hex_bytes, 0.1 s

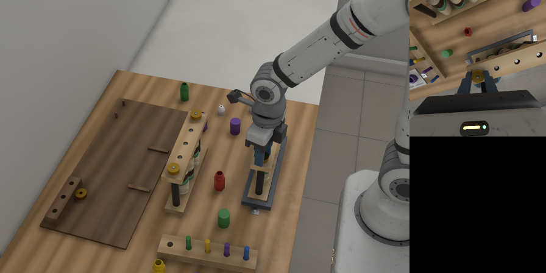R 130 920 815, 0 100 0, 51 0 86, 28. Base. Camera 1082, -1 72 69, 100 1 0

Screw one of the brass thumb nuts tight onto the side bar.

8008008007FB8048129A2800800800
